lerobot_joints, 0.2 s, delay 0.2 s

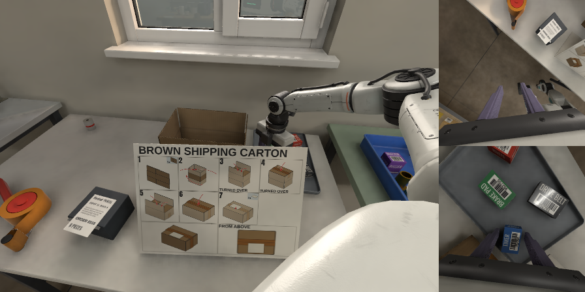R joints 89 68 -117 72 99 -64 -84, 455 -531 27, -1 0 -100, -100 7 1, 70. L joints 109 59 -81 110 109 -110 -124, 389 279 337, 0 0 -100, 2 -100 0, 49. Torso joints 380. Base. Head -38 40. Camera 137 -52 578, 60 -47 -65, -61 -79 0
{"right_j1.pos": 89.4, "right_j2.pos": 67.6, "right_j3.pos": -116.8, "right_j4.pos": 71.6, "right_j5.pos": 99.0, "right_j6.pos": -64.4, "right_j7.pos": -84.0, "right_grip.pos": 55, "left_j1.pos": 109.2, "left_j2.pos": 59.5, "left_j3.pos": -80.6, "left_j4.pos": 110.4, "left_j5.pos": 109.1, "left_j6.pos": -110.3, "left_j7.pos": -123.8, "left_grip.pos": 38, "t1.pos": 380.0, "forward.pos": 0.0, "left.pos": 0.0, "turn_left.pos": 0.0, "pan.pos": -37.8, "tilt.pos": 40.2}

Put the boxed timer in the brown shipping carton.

{"right_j1.pos": 88.9, "right_j2.pos": 67.4, "right_j3.pos": -116.7, "right_j4.pos": 71.3, "right_j5.pos": 99.2, "right_j6.pos": -64.0, "right_j7.pos": -84.5, "right_grip.pos": 55, "left_j1.pos": 109.2, "left_j2.pos": 59.5, "left_j3.pos": -80.6, "left_j4.pos": 110.5, "left_j5.pos": 109.1, "left_j6.pos": -110.2, "left_j7.pos": -123.8, "left_grip.pos": 38, "t1.pos": 380.0, "forward.pos": -0.1, "left.pos": 0.0, "turn_left.pos": 0.0, "pan.pos": -37.7, "tilt.pos": 40.2}
